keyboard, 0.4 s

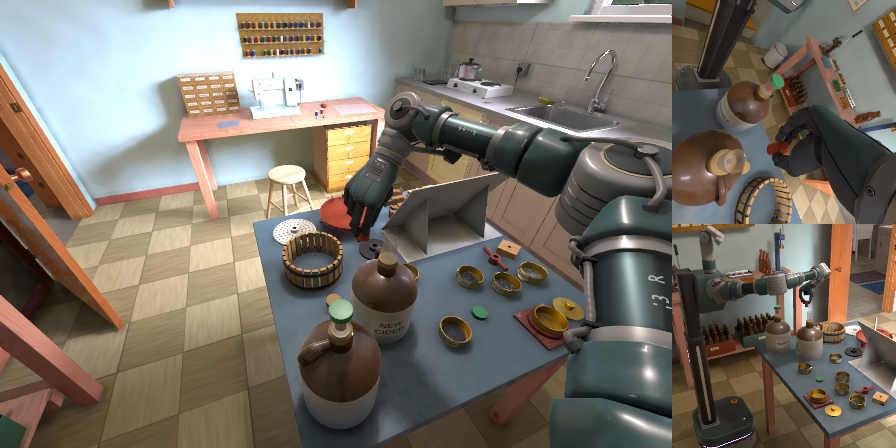R 62 350 458, -13 99 9, -57 0 -82, 15, tips 15 30 124, 23 60 125, 6 61 125, -10 41 61, -21 40 55. Base. Camera 679, 0 60 80, 100 0 0

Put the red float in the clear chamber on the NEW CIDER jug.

> d48 r9 w5 e10 x15
